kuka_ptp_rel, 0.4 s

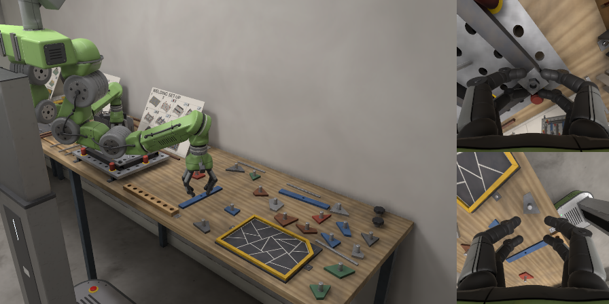R joints 59 -29 91 50 119 149 -84, 276 -522 154, 0 0 -100, -81 58 1, 37, tips 19 -27 147, 18 27 147, -18 26 146, -18 -26 146. L joints 15 0 54 49 48 -131 -102, 524 319 58, -2 0 -100, 71 71 -1, 19, tips 18 18 130, 18 -17 131, -18 -16 130, -18 17 130. Torso joints 787. Base. Camera -615 -1418 873, 69 59 -41, 65 -76 0

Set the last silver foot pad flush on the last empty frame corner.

R: GRIP(37.0)
L: PTP_REL {A1 -0.07, A2 -0.04, A3 0.22, A4 -0.06, A5 0.14, A6 -0.21, A7 0.21}
L: GRIP(21.0)
L: SET_thumb({thumb_x 0.0, thumb_y 9.3, thumb_z 4.2})
L: SET_index({index_x 0.0, index_y -14.4, index_z 6.4})
L: SET_middle({middle_x 0.0, middle_y -13.5, middle_z 7.0})
L: SET_ring({ring_x 0.0, ring_y 14.5, ring_z 6.8})
